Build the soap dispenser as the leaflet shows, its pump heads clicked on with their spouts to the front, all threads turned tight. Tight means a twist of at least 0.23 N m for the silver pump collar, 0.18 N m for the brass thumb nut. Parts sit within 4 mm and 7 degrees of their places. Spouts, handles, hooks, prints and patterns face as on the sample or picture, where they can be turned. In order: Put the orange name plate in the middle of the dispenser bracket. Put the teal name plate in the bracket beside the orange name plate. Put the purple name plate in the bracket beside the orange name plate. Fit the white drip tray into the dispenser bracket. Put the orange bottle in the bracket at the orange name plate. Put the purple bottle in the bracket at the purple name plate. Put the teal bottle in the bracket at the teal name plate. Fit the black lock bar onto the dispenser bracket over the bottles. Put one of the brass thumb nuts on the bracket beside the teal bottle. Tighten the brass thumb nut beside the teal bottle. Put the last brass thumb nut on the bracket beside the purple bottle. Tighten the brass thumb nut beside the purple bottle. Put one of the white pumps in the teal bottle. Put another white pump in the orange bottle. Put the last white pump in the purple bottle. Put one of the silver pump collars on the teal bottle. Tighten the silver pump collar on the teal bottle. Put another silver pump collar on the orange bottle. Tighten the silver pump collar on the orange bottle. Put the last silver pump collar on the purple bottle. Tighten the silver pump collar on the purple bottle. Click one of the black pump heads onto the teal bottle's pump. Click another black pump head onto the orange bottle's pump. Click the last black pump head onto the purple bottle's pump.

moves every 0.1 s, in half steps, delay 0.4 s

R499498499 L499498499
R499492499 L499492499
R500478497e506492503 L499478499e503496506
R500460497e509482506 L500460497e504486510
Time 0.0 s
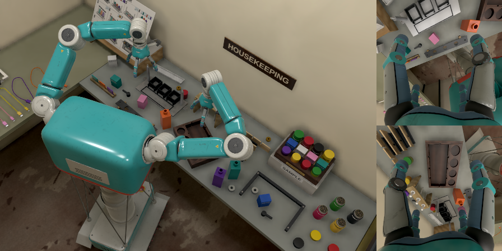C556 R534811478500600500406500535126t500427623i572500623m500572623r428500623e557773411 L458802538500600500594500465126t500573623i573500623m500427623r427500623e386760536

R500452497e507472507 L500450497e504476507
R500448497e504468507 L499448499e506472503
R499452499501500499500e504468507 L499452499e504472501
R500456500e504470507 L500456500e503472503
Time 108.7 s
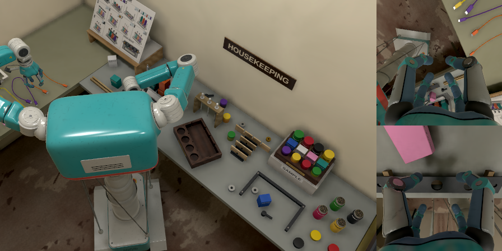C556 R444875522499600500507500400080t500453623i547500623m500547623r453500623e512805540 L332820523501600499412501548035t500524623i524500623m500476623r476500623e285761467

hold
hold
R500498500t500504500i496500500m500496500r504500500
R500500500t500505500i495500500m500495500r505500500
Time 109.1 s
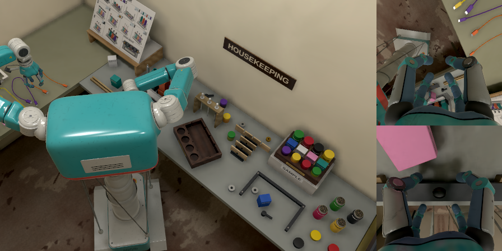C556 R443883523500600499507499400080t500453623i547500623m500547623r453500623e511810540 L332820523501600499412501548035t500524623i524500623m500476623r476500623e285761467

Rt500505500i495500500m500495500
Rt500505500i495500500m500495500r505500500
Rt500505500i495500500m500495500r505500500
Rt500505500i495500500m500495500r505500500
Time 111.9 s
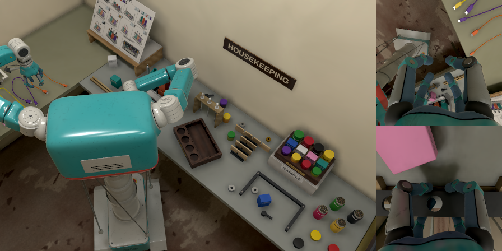C556 R443884523500600500507500400051t500465622i536500622m500529620r470500621e511810540 L332820523501600499412501547035t500524623i524500623m500476623r476500623e285761467

hold
R501494498
R503480495
R503464495
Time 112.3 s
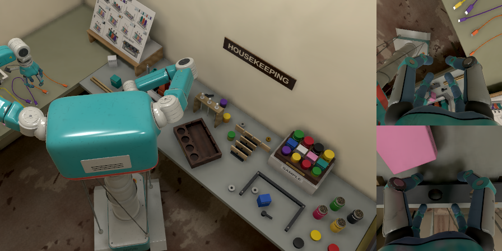C556 R443884523500600500507500400079t500454623i548500623m500546623r454500623e511810540 L332820523501600499412501547035t500524623i524500623m500476623r476500623e285761467

R503458495
R505460494
R503476497
R501490498
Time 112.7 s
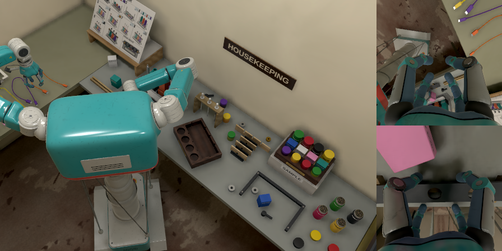C556 R443881522500600499507499400080t500453623i547500623m500546623r453500623e511807540 L332821523501600499412501547035t500524623i524500623m500476623r476500623e285761467

hold
hold
R495498506500498500500
R491500511501494502500
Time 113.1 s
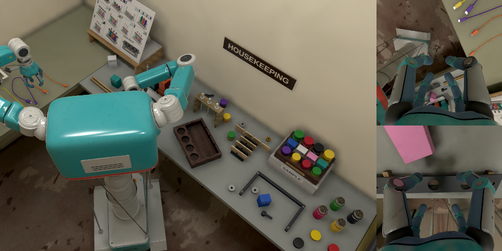C556 R444875522500600500507500400080t500453623i547500623m500546623r453500623e512804540 L332820523501600499412501547035t500524623i524500623m500476623r476500623e285761467

hold
hold
hold
R497514503499500498500
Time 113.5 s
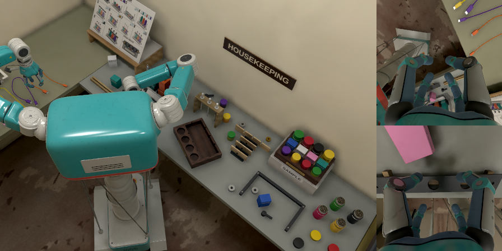C556 R443875523499600500509500400080t500453623i547500623m500546623r453500623e512804541 L332820523501600499412501547035t500524623i524500623m500476623r476500623e285761467

R493532506
R495538504
R498532501
R502518499
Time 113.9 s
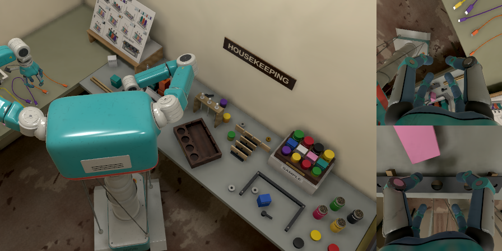C556 R442876524499600499509500400080t500453623i547500623m500546623r453500623e511805541 L332820523501600499412501547035t500524623i524500623m500476623r476500623e285761467

hold
R500498500
Rt500504500i495500500m500496500r504500500
R499498498t500505500m500495500r505500500
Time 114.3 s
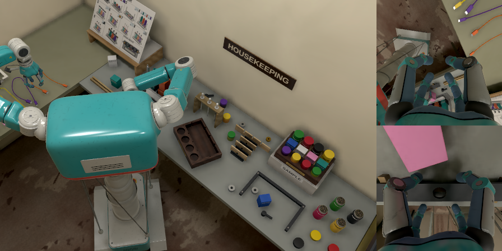C556 R442883524500600499509499400080t500453623i547500623m500546623r453500623e510809540 L332820523501600499412501547035t500524623i524500623m500476623r476500623e285761467

Rt500505500i495500500m500495500r505500500
Rt500505500i495500500m500495500r505500500
Rt500505500i495500500m500495500r505500500
Rt500505500i495500500m500495500r505500500
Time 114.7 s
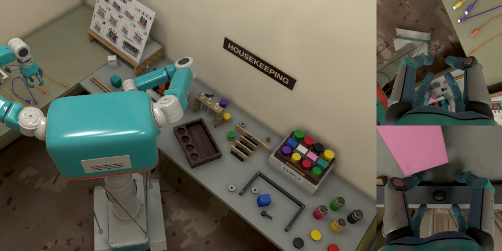C556 R442883524500600499509499400075t500456623i544500623m500544623r456500623e510809540 L332820523501600499412501547035t500524623i524500623m500476623r476500623e285761467

Rt500505500i496500500m500495500r505500500
Rt500505500i495500500m500495500r505500500
Rt500501500m500500501r502500500
R500498500t500504499i495500500m500495499r505500499
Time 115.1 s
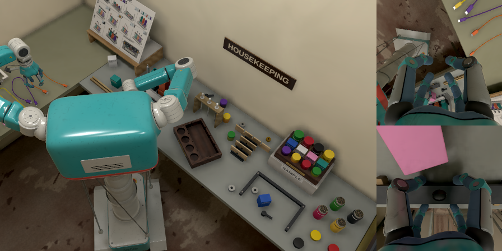C556 R442884524500600499509499400060t500464624i537500623m500537623r463500623e510809540 L332820523501600499412501547035t500524623i524500623m500476623r476500623e285761467

Rt500513496i484500496m500482495r517500495
Rt500520493i474500491m500471489r528500490
Rt500522492i471500488m500470488r530500488
Ri472500489r529500489
Rm500472489
hold
Rt500514495i482500493m500480492r523500490
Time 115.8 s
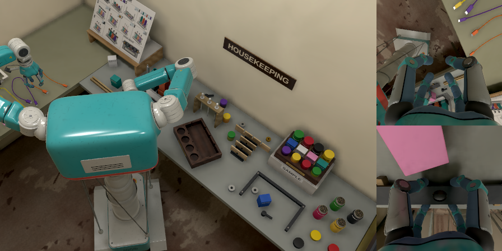C556 R442884524500600499509499400055t500466623i534500622m500534622r466500622e510809540 L332821523501600499412501547035t500524623i524500623m500476623r476500623e285761467

Rt500509498i490500497m500490497r511500496
Rt500505499i494500499m500493498r506500498
Rt500500499i499500499m500499499r501500499
Rt500496500i502500499m500502499r498500499
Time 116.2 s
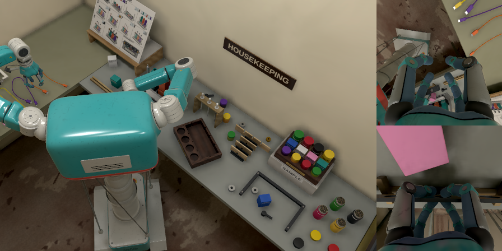C556 R442884524500600499509499400012t500486616i511500614m500511614r490500614e510810540 L332820523501600499412501547035t500524623i524500623m500476623r476500623e285761467

Rt500496500i503500499m500503499r497500499
Rt500495500i504500500m500504499r496500499
Rt500495500i505500500m500505500r495500500
Rt500481504i519500506m500521506r480500506
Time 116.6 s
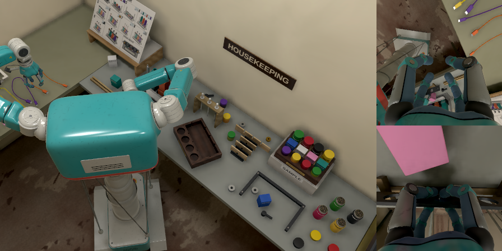C556 R442884524500600499509499400013t500485617i511500615m500511615r489500615e510809540 L332820523501600499412501547035t500524623i524500623m500476623r476500623e285761467

Rt500468506i528500508m500529508r471500508
Rt500464504i527500507m500527507r473500507
Rt500476501i519500503m500518503r481500503
Rt500497501i511500501r490500501
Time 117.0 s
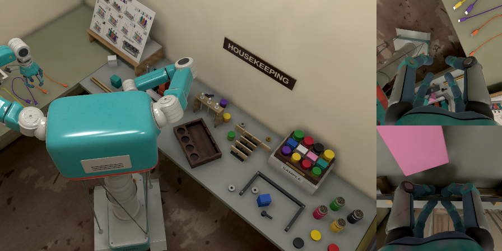C556 R442884524500600499509499400037t500473619i522500617m500523618r478500618e510809540 L332820523501600499412501547035t500524623i524500623m500476623r476500623e285761467

Rt500507501m500505500
R501494498r497500500
R503480495
R503464495
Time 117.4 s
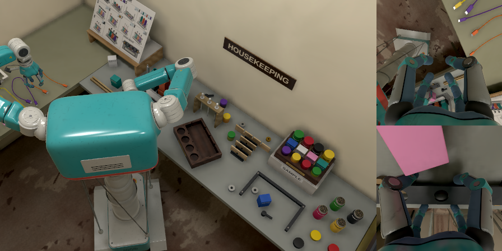C556 R442884524500600499509499400086t500445622i544500623m500544623r456500623e510809540 L332820523501600499412501547035t500524623i524500623m500476623r476500623e285761467

R504456493
R504462493
R503476495
hold
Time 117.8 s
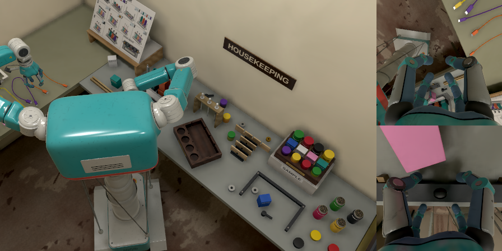C556 R442878524499600499509500400081t500453623i547500623m500547623r453500623e511807540 L332820523501600499412501547035t500524623i524500623m500476623r476500623e285761467

hold
R500498500
hold
R498498501500502500500
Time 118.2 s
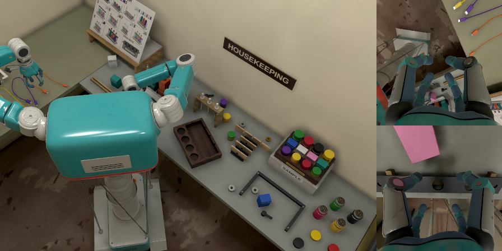C556 R443875523500600499509499400081t500453623i547500623m500547623r453500623e511804541 L332821523501600499412501547035t500524623i524500623m500476623r476500623e285761467

R497498503500504500500
R499498502
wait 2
R501516498
R501532498502500501500
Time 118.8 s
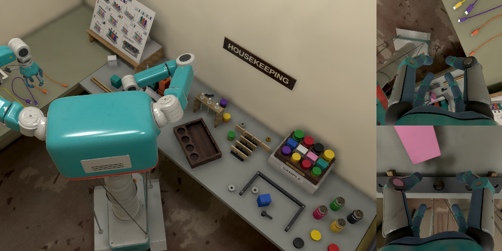C556 R442875524500600499507499400081t500453623i547500623m500547623r453500623e511804541 L332820523501600499412501547035t500524623i524500623m500476623r476500623e285761467

R499538498
R500534500
R499520498
hold
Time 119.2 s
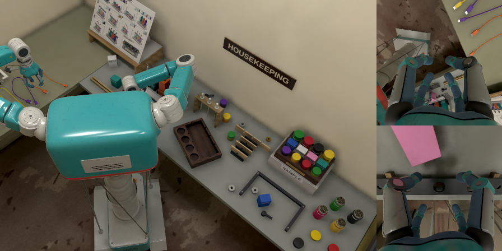C556 R442879524499600500507500400081t500453623i547500623m500547623r453500623e511807540 L332821523501600499412501547035t500524623i524500623m500476623r476500623e285761467

hold
Rt500504500i496500500m500496500r504500500
Rt500505500i495500500m500495500r505500500
R502498499t500505500i495500500m500495500r505500500
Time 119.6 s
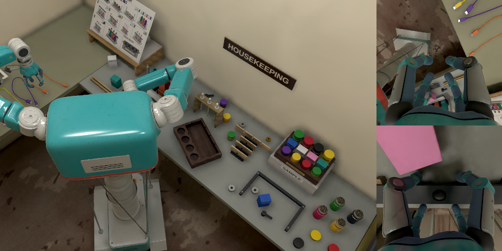C556 R442884524499600500508500400080t500453623i546500623m500546623r454500623e511810540 L332820523501600499412501547035t500524623i524500623m500476623r476500623e285761467

Rt500505500i495500500m500495500r505500500
Rt500505500i495500500m500495500r505500500
Rt500505500i495500500m500495500r505500500
Rt500505500i495500500m500495500r505500500
Rt500505500i495500500m500495500r505500500
Rt500502500i495500500m500495500r505500500
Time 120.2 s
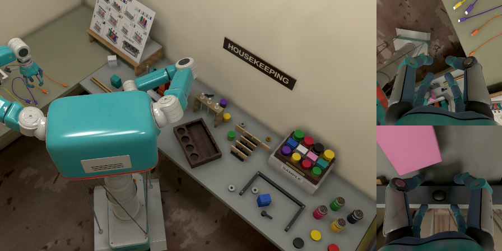C556 R442884524499600500508500400069t500459623i541500623m500541623r459500623e511810540 L332820523501600499412501547035t500524623i524500623m500476623r476500623e285761467

Rt500504499i495500499m500495499r505500499
Rt500512496i484500495m500483495r517500495
Rt500520493i473500490m500473490r527500490
Rt500522492i470500488m500470488r530500488
Ri472500490m500472489
Rt500515495i482500493m500483493r515500495
